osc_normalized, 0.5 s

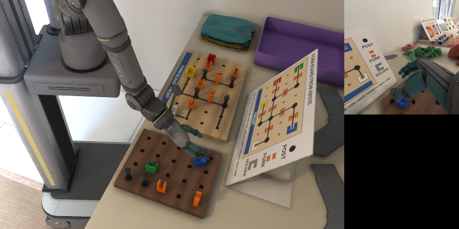R 427 -271 886, 79 16 -59, 18 -98 -4, 40, tips 13 13 104, 18 66 105, 3 66 105. Base. Camera 304 -762 1573, 4 65 -76, 100 0 6

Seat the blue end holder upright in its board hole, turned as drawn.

[0.001, -0.001, -0.271, 0.008, -0.009, -0.010, 0.02, 0.000, 0.000, 0.000, 0.000, 0.000, 0.000, 0.000, 0.000, 0.000, 0.000, 0.000, 0.000]
